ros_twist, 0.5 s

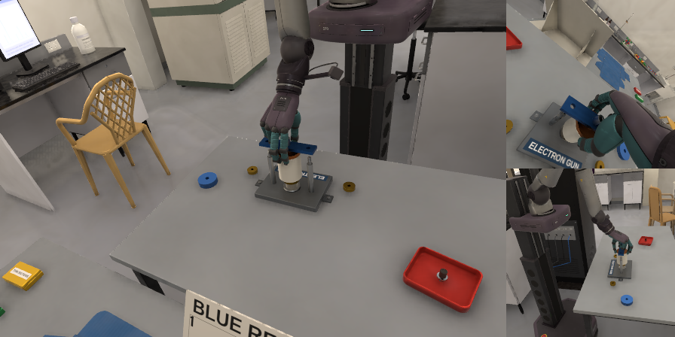R 497 42 128, 2 -1 -100, 99 13 2, 50, tips 15 13 124, 24 78 126, 6 78 125, -10 43 56, -22 42 51. Base. Camera 1027 426 578, -58 -56 -60, -60 79 -15

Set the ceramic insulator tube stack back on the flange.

twist: {linear: {x: 0.001, y: 0.001, z: -0.025}, angular: {x: 0.00, y: 0.00, z: 0.00}}
gripper: {position: 0.036}
thumb: {thumb_x: 0.000, thumb_y: 0.000, thumb_z: 0.000}
index: {index_x: 0.000, index_y: 0.000, index_z: 0.000}
middle: {middle_x: 0.000, middle_y: 0.000, middle_z: 0.000}
ring: {ring_x: 0.000, ring_y: 0.000, ring_z: 0.000}
little: {little_x: 0.000, little_y: 0.000, little_z: 0.000}
cmd_vel: {linear: {x: 0.000, y: 0.000}, angular: {z: 0.000}}
